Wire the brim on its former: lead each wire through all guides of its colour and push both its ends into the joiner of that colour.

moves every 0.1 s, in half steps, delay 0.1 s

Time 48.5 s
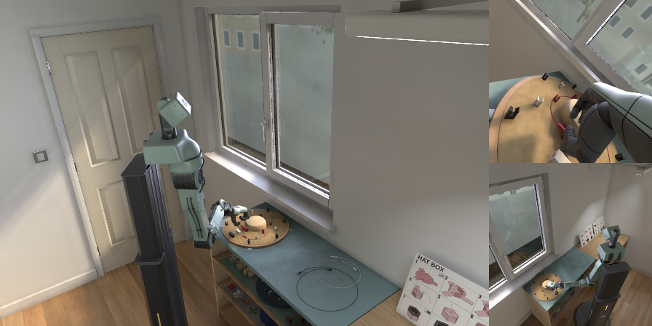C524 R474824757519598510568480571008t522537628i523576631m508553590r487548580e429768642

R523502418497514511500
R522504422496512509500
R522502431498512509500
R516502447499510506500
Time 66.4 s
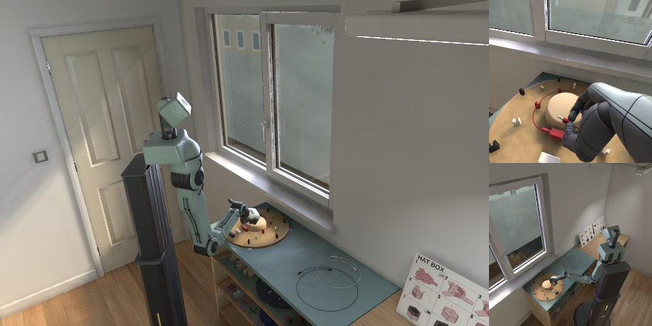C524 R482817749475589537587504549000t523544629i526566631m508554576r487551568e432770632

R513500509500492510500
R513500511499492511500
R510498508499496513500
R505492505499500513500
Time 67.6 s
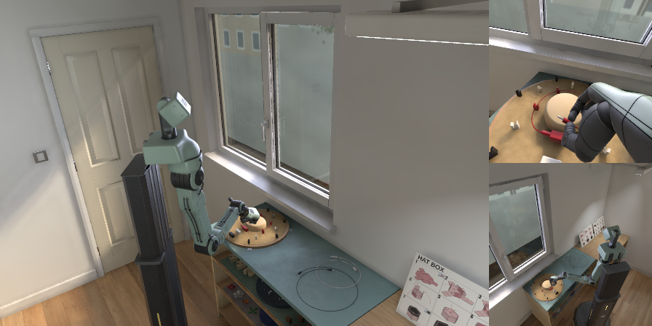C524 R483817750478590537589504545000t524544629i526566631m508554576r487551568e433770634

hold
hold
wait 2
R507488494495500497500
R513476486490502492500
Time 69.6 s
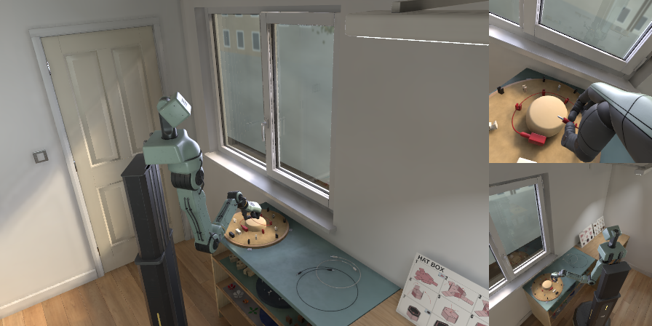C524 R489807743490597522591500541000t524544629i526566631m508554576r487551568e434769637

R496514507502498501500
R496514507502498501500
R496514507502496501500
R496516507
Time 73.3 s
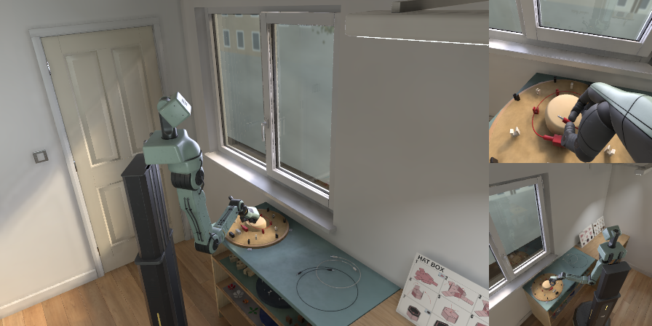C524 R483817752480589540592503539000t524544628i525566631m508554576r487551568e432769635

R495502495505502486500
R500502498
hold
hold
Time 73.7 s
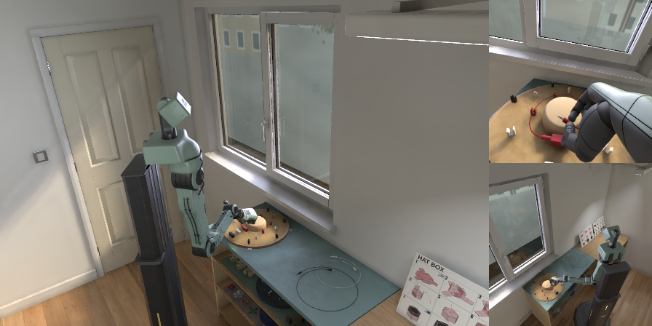C524 R482818751491589544592491537000t524544628i525566631m508554576r487551568e430770630

hold
Rt501516490
hold
hold
R503500503501498504500
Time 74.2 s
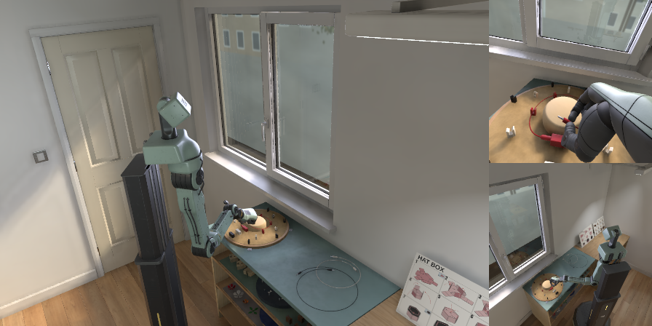C524 R482818751490589544592492537000t523544628i525566631m508554576r487551568e430770630

R508498506500496510500
R513498509501494512500
R513498511501492514500
R513498511502494516500
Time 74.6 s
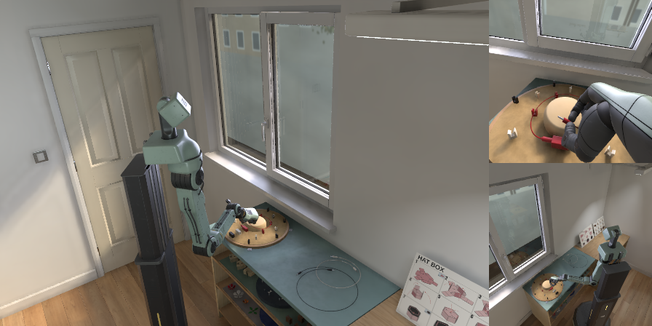C524 R483817752484588544592497540000t523544628i525566631m508554576r487551568e431770632

R511494510502496516500
R505490503502500516500
R497486497501502514500
R494488493500504510500
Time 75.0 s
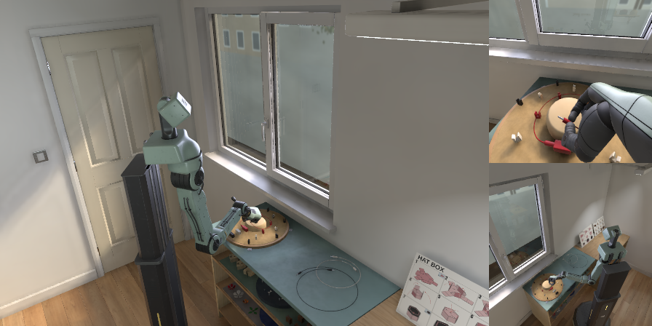C524 R485816754472585545590507543000t523544628i525566631m508554576r487551568e434769636

R492494492499502502500
R489502488497498488500
R487510489497492478500
R489512488496492476500
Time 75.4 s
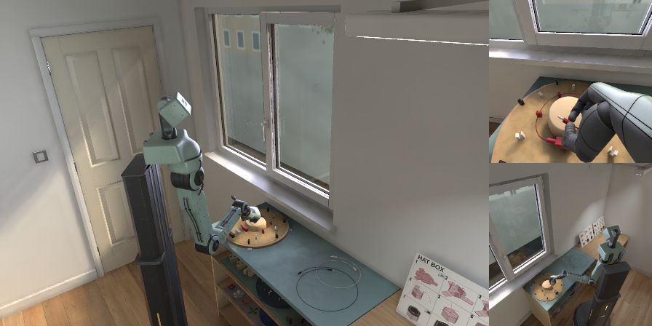C524 R483815752472585544590508542000t523544628i525566631m508554576r487551568e433769634

R490508492497494480500
R495506495497496488500
hold
hold
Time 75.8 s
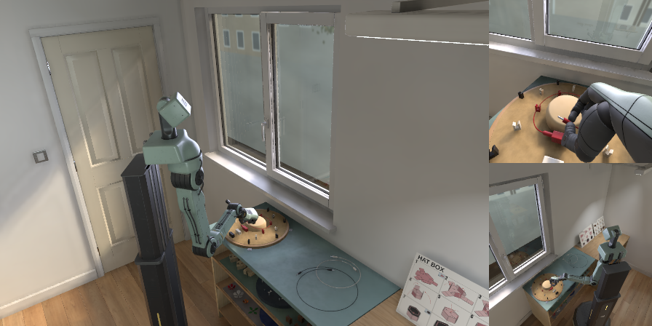C524 R482817750482590541589497546000t523544628i525566631m508554576r487551568e431770631

hold
hold
R498510499502500500500
R497522497502500501500
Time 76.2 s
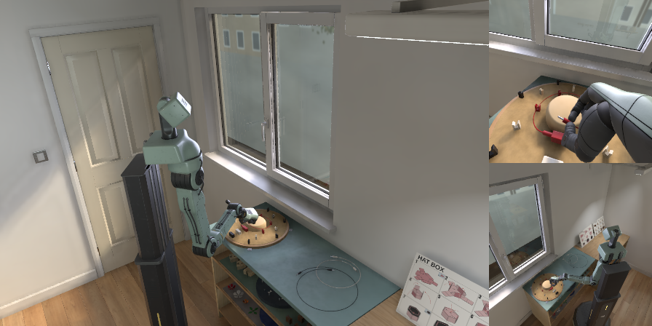C524 R482817750482590541589496546000t523544628i525566631m508554576r487551568e431770631

R495526497503500503500
R496526499505500503500
R496522499507500504500
R498516499505500505500
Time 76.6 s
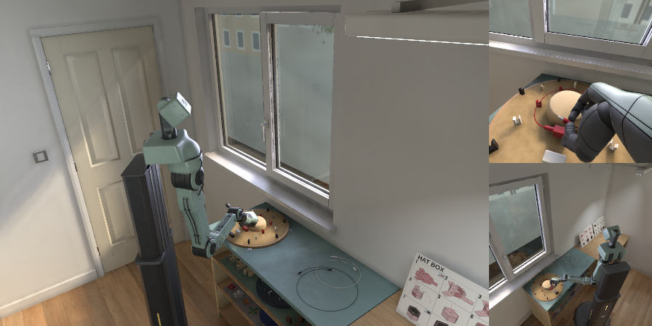C524 R481823750480588544589497546000t523544628i525566631m508554576r487551568e430770630

R503510495503500503500
R509502494
R507500494
hold
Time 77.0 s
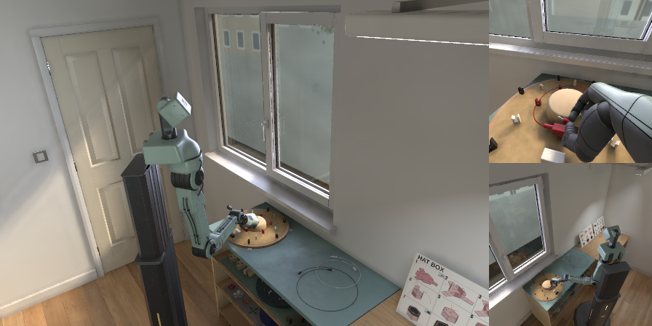C524 R481824749478586545589498546000t523544628i525566631m508554576r487551568e430770629

hold
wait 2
R501494506491498506500
R501488514482496511500
R502486516475496514500
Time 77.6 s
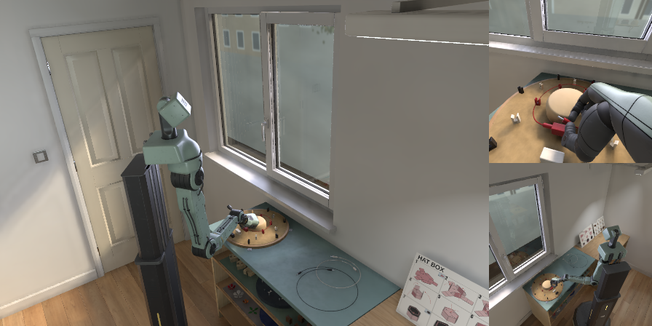C524 R481824749477587543588501547000t523544628i525566631m508554576r487551568e431770630

R501490514471498515500
R503492512473498515500
R504496507476500512500
R502498501485500506500
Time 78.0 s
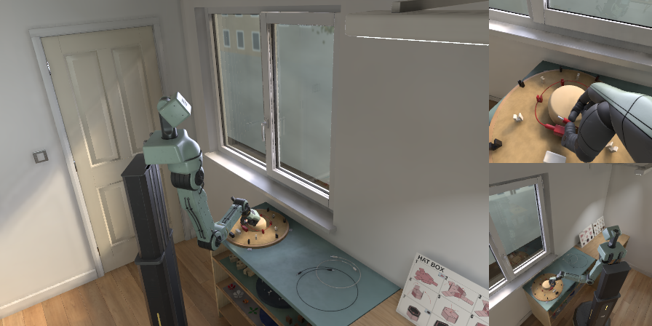C524 R481822752466591525586520547000t523544628i525566631m508554576r487551568e437767642

hold
hold
hold
hold
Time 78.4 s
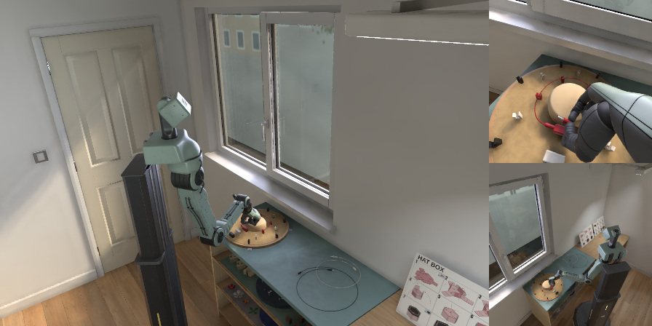C524 R482822752463591519586525545000t523544628i525566631m508554576r487551568e439766646

R500498498500492502500
R499498494503482503500
R498496490503474503500
R499496488503470503500
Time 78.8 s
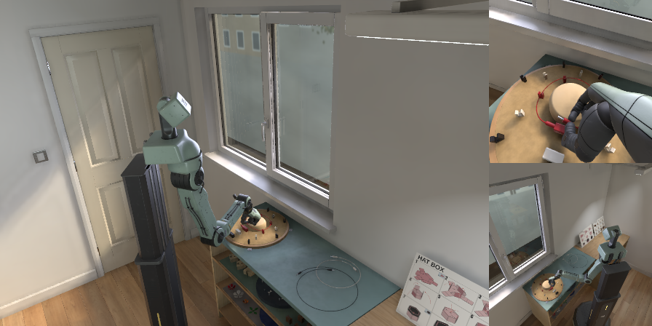C524 R481822751461590518582525551000t523544628i525566631m508554576r487551568e440766646

R497496488505470503500
R498498490503472503500
R495500497499490502500
R493502506495510503500
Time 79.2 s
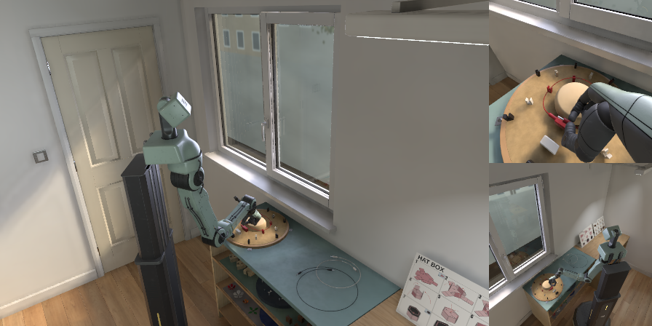C524 R480821748456589510568526569000t523544628i525566631m508554576r487551568e442766645

R492504508495518503500
R496506507499520504500
R500506500509514504500
R506506490519502502500
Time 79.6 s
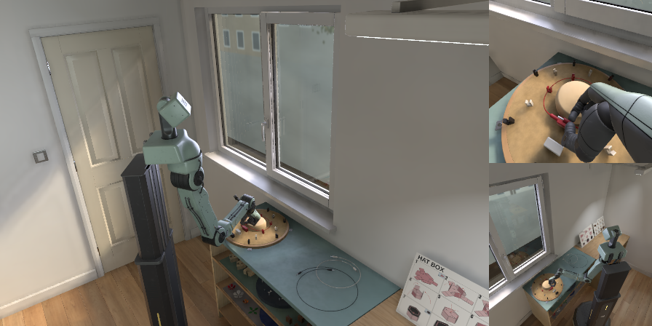C524 R479822750455588513574529560000t523544628i525566631m508554576r487551568e441766646

R508506484518490500500
R510504483514484499500
R509502485512482499500
R507502488508486498500
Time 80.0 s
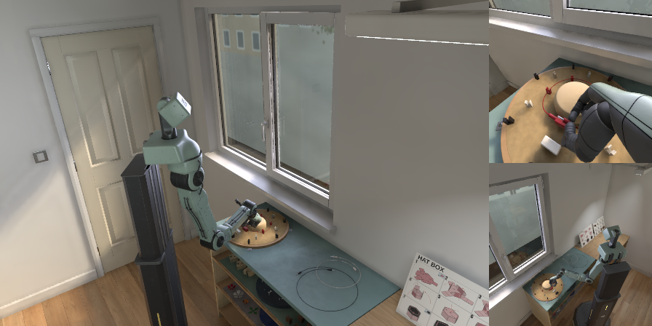C524 R480823747454586521571522567000t523544628i525566631m508554576r487551568e440767640

R504502493504492499500
hold
hold
hold
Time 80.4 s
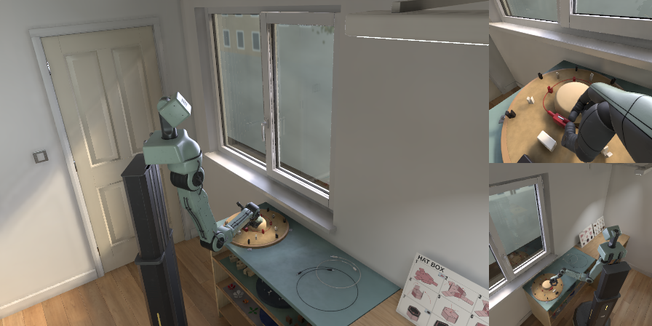C524 R481823746453586521566518573000t523544628i525566631m508554576r487551568e440768639

hold
R501502498499504494500
R502506493498508484500
R502510491496510476500
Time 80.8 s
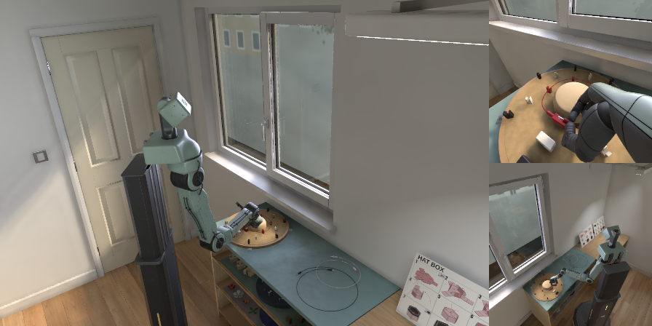C524 R482824745456587522568517571000t523544628i525566631m508554576r487551568e440768639

R503514489495514472500
R503514489496516468500
R505514488496516468500
R505516488494516468500
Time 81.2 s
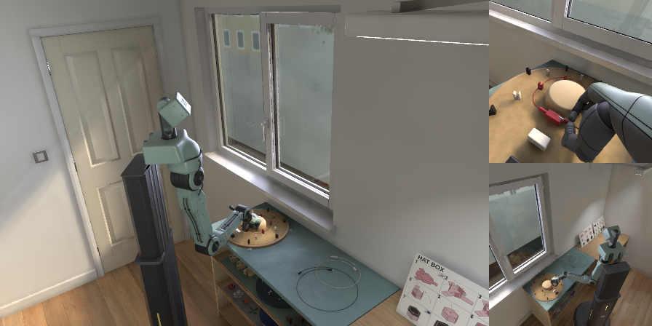C524 R483827743475594522577505564000t523544628i525566631m508554576r487551568e434770634

R506516490496516468500
R506516490496516468500
R506514490499514469500t500516490
R504512493505512470500
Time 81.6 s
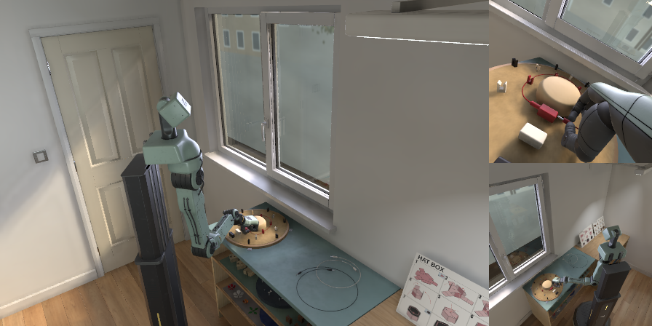C524 R486830741501598520583488554000t523544628i525566631m508554576r487551568e430770630

R501510498514508472500
R500508502515504478500
R500504502513502485500
R500502502
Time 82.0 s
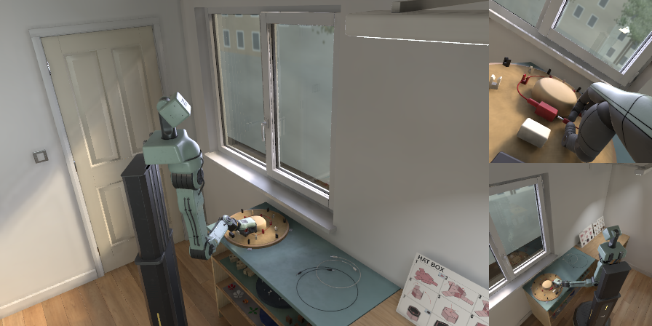C524 R487832741522594526582467547000t523544628i525566631m508554576r487551568e427771627

R500502500501500498500
hold
hold
hold
R500500502499502496500
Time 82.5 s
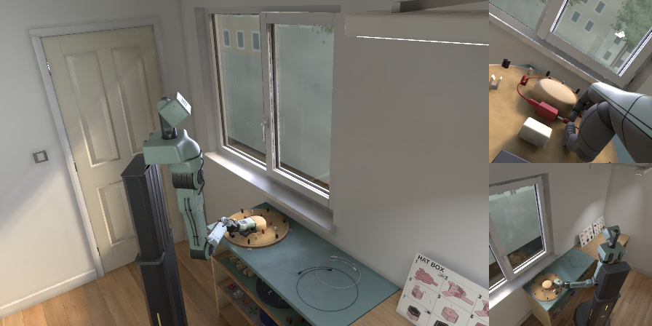C524 R487832741526592529581463546000t523544628i525566631m508554576r487551568e427771626

R499502504499504494500
R496502507499504496500
R496500507
R496498507
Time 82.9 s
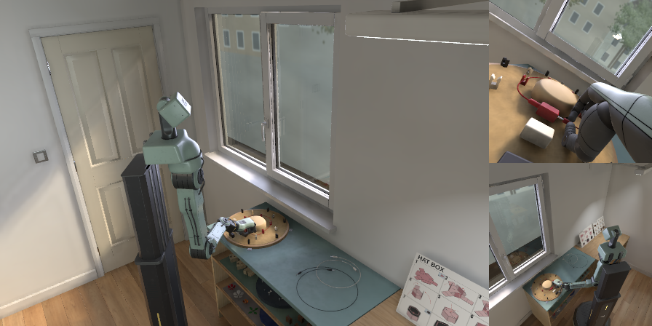C524 R486832742529592527581461544000t523544628i525566631m508554576r487551568e427771628

R498500507
R499500504
hold
hold
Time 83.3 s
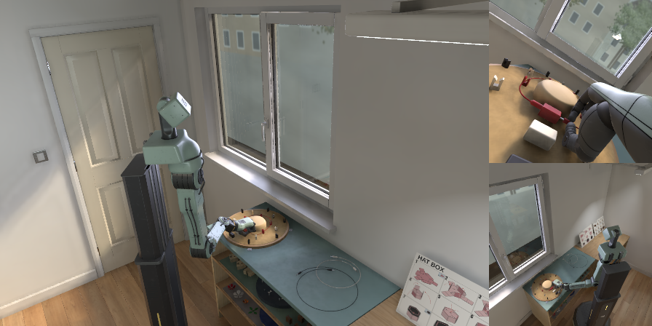C524 R486832743530592527581461544000t522544628i525566631m508554576r487551568e427771629

hold
hold
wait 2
R499502504t502519488i503483490
R498502507t504525483i505477484
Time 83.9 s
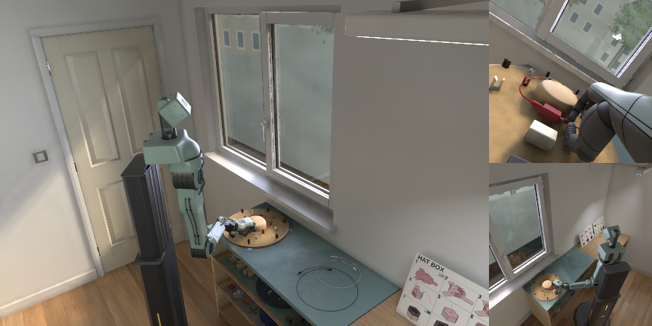C524 R486832743529592527581461544000t522544628i525566631m508554576r487551568e427771629

R496500507t504525482i505476483
Rt504527482i505475483
hold
hold
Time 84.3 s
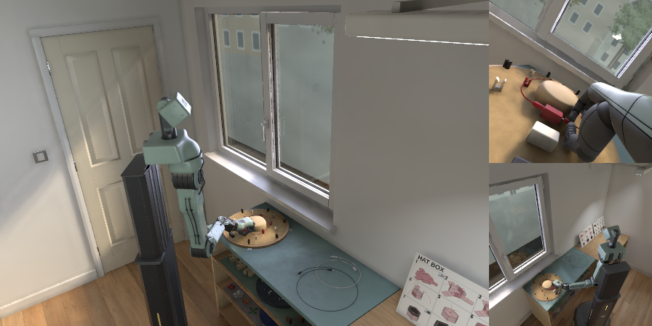C524 R485832744529592527581461544000t522545628i525566632m508554576r487551568e427770630

hold
R499502502
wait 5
Rt504523484i505478485
Rt502510494i502490494
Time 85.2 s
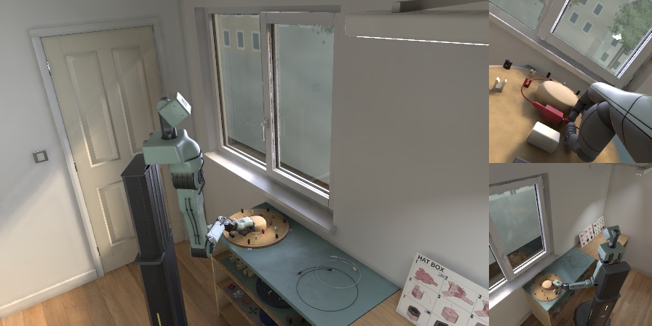C524 R485832744529592528581461544000t521545629i525565632m508554576r487551568e427770630

Rt500499500i500499500
Ri500501500
hold
Rt500500499i500502500
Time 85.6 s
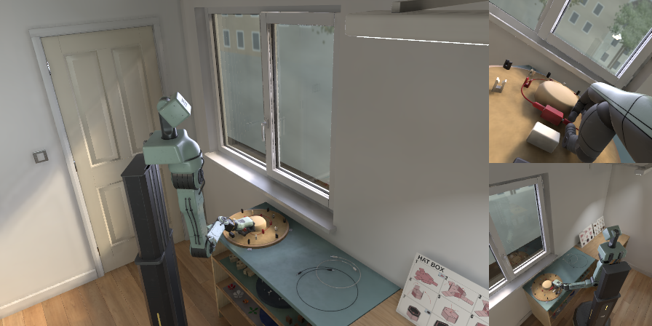C524 R485832744529592528581461544000t521543629i525566632m508554576r487551568e427770630

Rt500498500i500503500
Rt500495500i499507500m500500502r500499502
Rt501495500i499508499m500499507r500498506
Rt501498500i499508499m500500507r500497508
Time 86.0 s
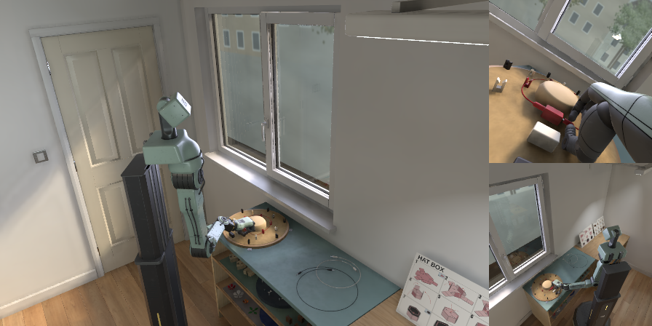C524 R485832744529591528581461544003t521540629i524569631m508554578r487551569e427770630

Rt501501500m500499507r500498507
R504502499m500499508r500499506
R505502497t501503499i500501501m500499505
R508502490t501507497i501495499m500499500r500501499
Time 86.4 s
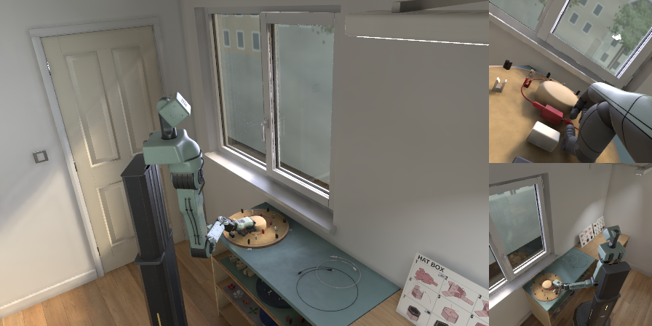C524 R485832743530591528581461544004t522540628i524573629m508552588r487548579e427770629

R511502485t501511495i502490496m500500496r500500496
R511502485499506504500t501511495i502489495m500500496
R510502489498512507500t501507497i501495498m500500496r500500497
R509504494494516510500t500504499i500498500m500500496r500500497
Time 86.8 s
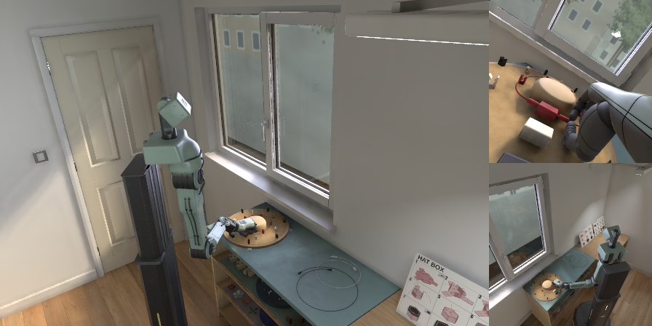C524 R487833740528592526583463542000t523547626i526566627m508552585r487548575e427771628

R504502499493520512500t500498502i499503503m500500496r500500497
R504504499492520510500t499496503i499505504m500500496r500501497
R504504499494514508500t499495503i499504503m500500507r500500505
R504502499497508505500t498494502i499504501m500499509r500499507
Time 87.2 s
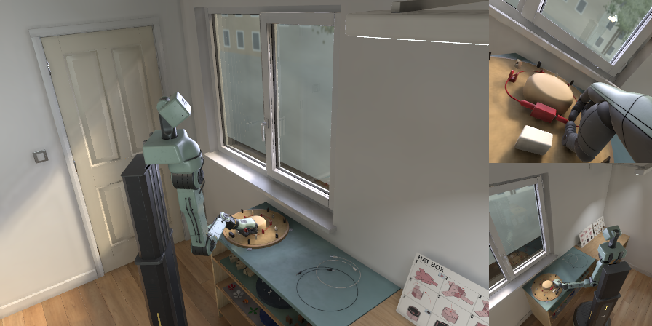C524 R488833740525595519590470532000t523546627i525567629m508552580r487549572e428770633

R501502498t498494501m500501508r500500507
Rm500501503
hold
Rt500501500i500499500
Rt501506500i501495500
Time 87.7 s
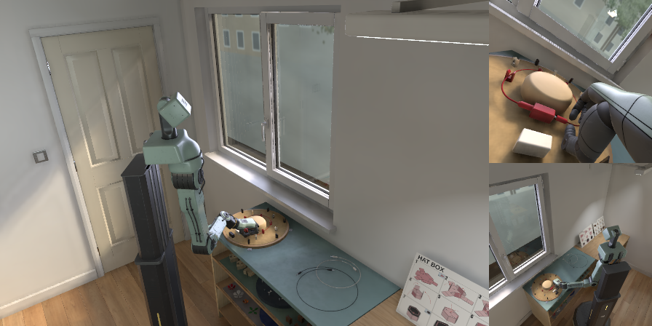C524 R488834740523596517592472529003t522540629i524572631m508552589r487548580e429770635

hold
Rt500505500i500495500
Rt500504500i500495500
Rt500504500i500495500
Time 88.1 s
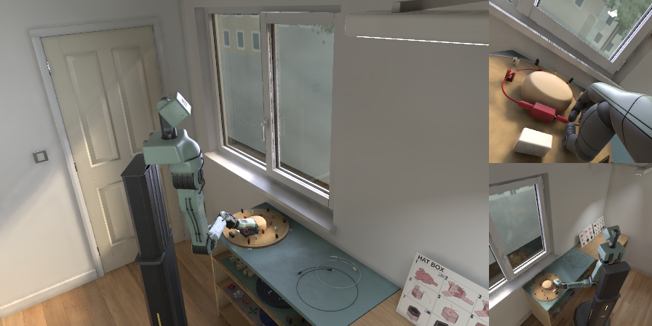C524 R488834739523596517591473530000t522545629i525567631m508552589r487549580e429770635

Rt500505499i501495499
Rt500505499i501495498
Rt501508495i501492495m500500499r500500499
Rt503517489i504484489m500500496r500500496
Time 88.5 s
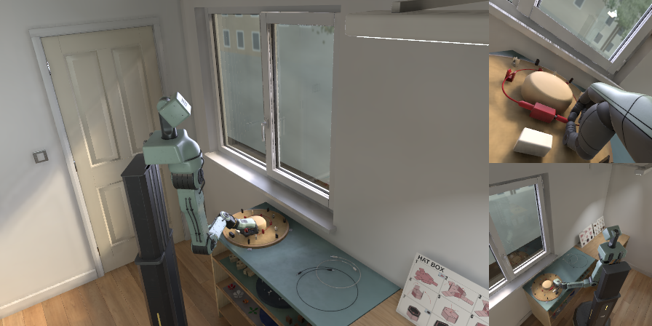C524 R488834740523596517591472530000t522547630i525562631m508552589r487549580e429770635

Rt505526482i506477482
Rm500500496r500500496
Rt504523485i504480485m500500496r500500497
R501500504t504519489i504483489m500500496r500500497
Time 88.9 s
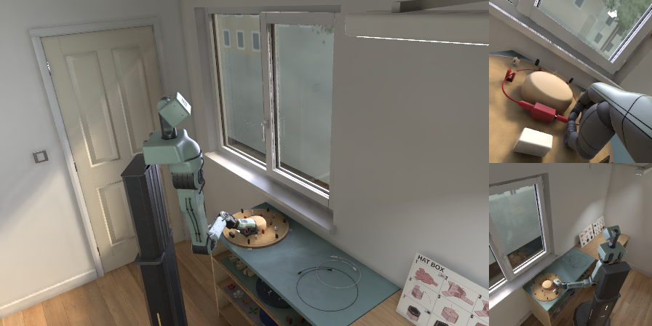C524 R488834740523596517591472530000t522549628i526560629m508553584r487549575e429770635

R498500509t503515492i503487492m500500496r500500497
R497500511t502513493i502488493m500500496r500501497
R495498512t504516491i503486491m500500496r500501497
R491498515t505519488i504483488m500500497r500501497
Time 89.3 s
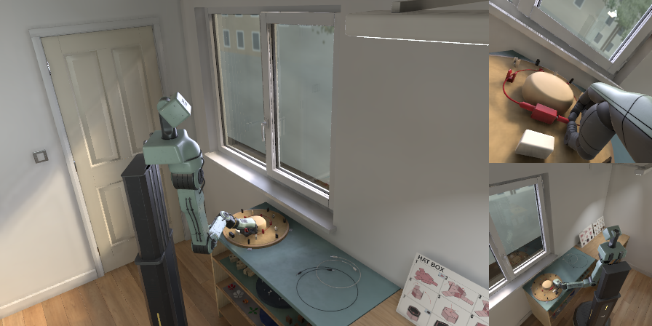C524 R488834741523596517591472529000t520550628i526560630m508553579r487549571e429769636

R489500515t506521487i504481486m500501497r500501497
R490500517t507523485i505479484r500501498
R488498519t507524484i505477482m500501499r500502499
R488498517
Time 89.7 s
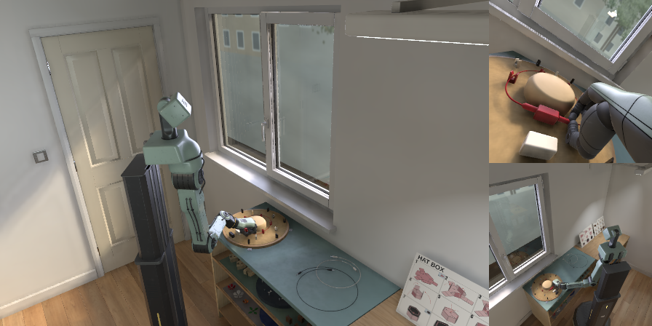C524 R487834742523596517592472529000t519551627i526560630m508554576r487551568e429769637

hold
Rt508524483i505476481
hold
R493498512
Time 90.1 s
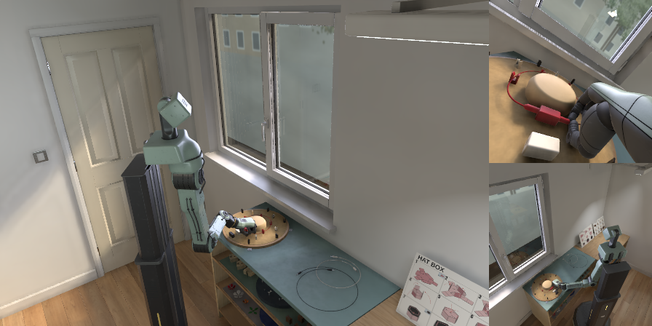C524 R487834742523596517592473529000t518552628i526560630m508554575r487552568e429769638

R494498510
R497498505
R500498500
R501498496
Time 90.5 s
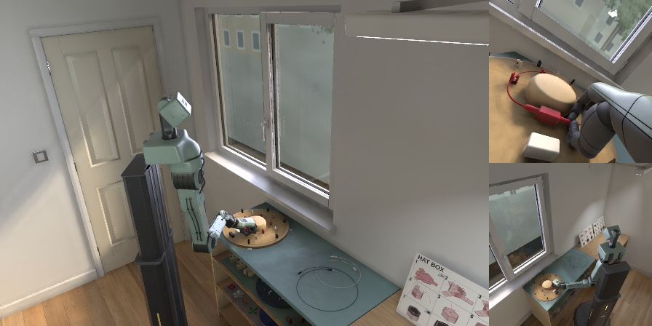C524 R487834742523596517592473529000t517552628i526560630m508554575r487552568e429769637

hold
R501500496
hold
hold
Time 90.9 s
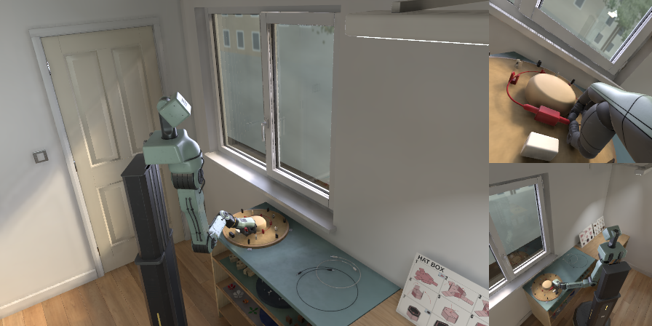C524 R487834742523596517591472530000t517552628i526560630m508554575r487552568e429769637

Ri505477481
Rt509519487i504482485m500500502r500499502
Rt507505496i501496495m500498508r500497507
Rt505493500i499508500m500500509r500498507
R500500498t504492501i498511501m500500507r500499507
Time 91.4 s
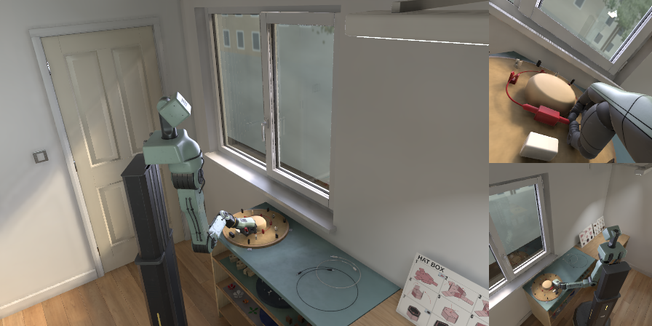C524 R487834742523596517591472529000t517551627i526560629m508553579r487550571e429769637

Rt505492502i498511502m500500507r500499506
Rt504495501
Rt503497501i500501501
Rt500500501i500499500
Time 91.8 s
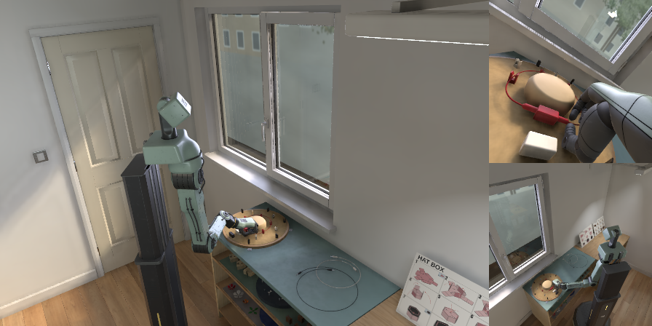C524 R487834742523596517591472530001t523542629i524572631m508552589r487548579e429769637

Rt499501500i500498500
hold
hold
R500490500t499499500i500501500
R500478500t499495500i499505500
